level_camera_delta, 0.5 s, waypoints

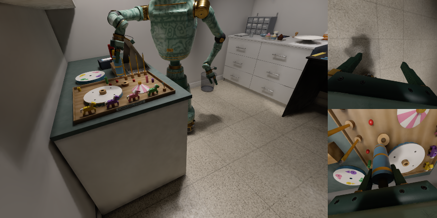R -324 253 977, -31 94 -14, 42 1 -91, 47. L 494 696 1495, 41 89 -22, 15 -31 -94, 110. Base. Camera 1233, -4 55 83, 100 6 0

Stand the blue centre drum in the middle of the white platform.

R322488600500518500492 L500500500 B500500500
